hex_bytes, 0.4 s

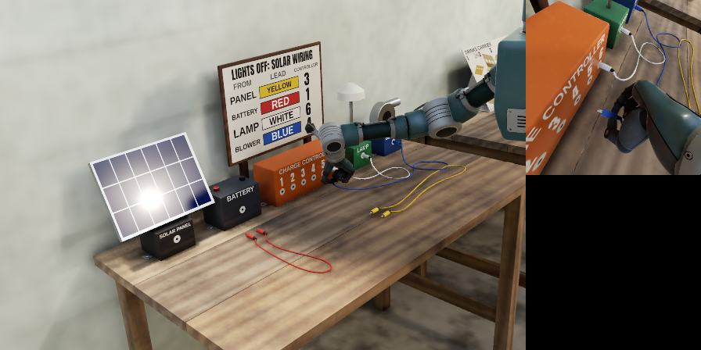R 157 731 1695, -35 93 13, 72 17 67, 1, tips 18 35 106, 19 56 108, 6 45 63, -10 43 56, -22 41 50. Base. Camera 770, -3 37 93, 100 8 0

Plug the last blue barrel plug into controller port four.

87A8088497EC80980BFE88007C18267F382E81C80080C7E8800800800800800800800800800
